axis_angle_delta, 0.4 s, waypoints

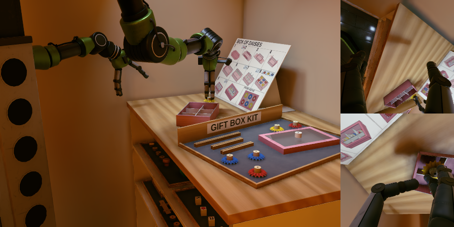R 696 -180 102, 25 13 -96, -85 -44 -28, 33, tips 0 27 115, 12 87 141, -12 67 147. L 574 131 109, 33 -17 -93, 88 -29 37, 126, tips 0 75 146, 12 -74 147, -12 -74 147. Base. Camera -574 -873 413, 78 55 -28, 57 -82 -3

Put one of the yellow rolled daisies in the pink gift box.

right position: 0.2 0.1 -1.0; rotation: 0.23 -0.96 -0.17 0.3; gripper: 3.2; thumb: 0.0 0.0 0.0; index: 0.0 -0.4 0.2; middle: 0.0 0.5 -0.2
left position: 0.0 -0.1 0.0; rotation: -0.91 -0.37 -0.17 0.1; gripper: 12.6; thumb: 0.0 0.0 -0.1; index: 0.0 0.0 0.0; middle: 0.0 0.0 0.0
base: 0.0 0.0 0.1
